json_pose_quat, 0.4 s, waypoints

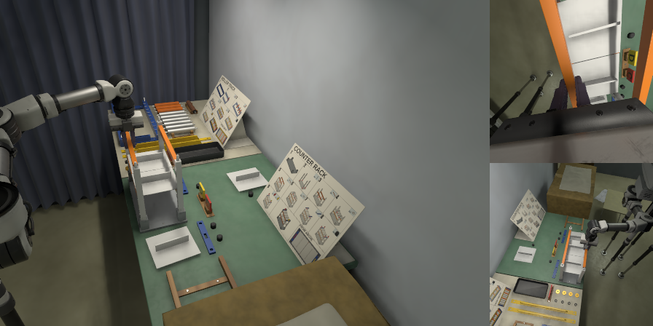R 539 501 283, 0 1 -100, 100 2 0, 15. Base. Camera 498 -611 908, 35 76 -55, 92 -38 6
{"arm": {"position": [0.539, 0.501, 0.283], "rotation": [0.003, -0.701, -0.714, -0.006], "gripper": 0.015}, "base": [0.000, 0.000, 0.000]}

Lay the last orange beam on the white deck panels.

{"arm": {"position": [0.539, 0.501, 0.272], "gripper": 0.000}}
